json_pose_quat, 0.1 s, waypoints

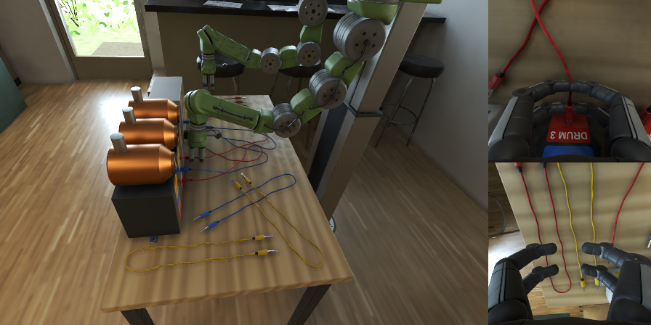R 497 -306 99, -1 0 -100, 8 100 0, 33, tips 18 -24 131, 18 25 130, -18 24 131, -18 -25 131. L 565 161 21, 10 0 -100, -2 100 0, 0, tips 18 7 130, 18 -4 130, -18 -11 129, -18 12 129. Base. Camera 515 921 672, -14 -74 -66, -99 13 6
{"right": {"position": [0.497, -0.306, 0.099], "rotation": [0.005, -0.041, -0.999, -0.001], "gripper": 0.033, "thumb": [0.018, -0.024, 0.131], "index": [0.018, 0.025, 0.130], "middle": [-0.018, 0.024, 0.131], "ring": [-0.018, -0.025, 0.131]}, "left": {"position": [0.565, 0.161, 0.021], "rotation": [0.049, -0.011, 0.999, -0.001], "gripper": 0.000, "thumb": [0.018, 0.007, 0.130], "index": [0.018, -0.004, 0.130], "middle": [-0.018, -0.011, 0.129], "ring": [-0.018, 0.012, 0.129]}, "base": [0.000, 0.000, 0.000]}

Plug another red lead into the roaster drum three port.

{"right": {"position": [0.500, -0.306, 0.097], "rotation": [0.004, -0.042, -0.999, -0.001], "gripper": 0.034, "middle": [-0.018, 0.025, 0.131], "ring": [-0.018, -0.026, 0.131]}, "left": {"position": [0.577, 0.161, 0.022], "rotation": [0.043, -0.009, 0.999, -0.002], "thumb": [0.018, -0.013, 0.113], "index": [0.018, 0.025, 0.102], "middle": [-0.018, 0.017, 0.106], "ring": [-0.018, -0.017, 0.106]}}
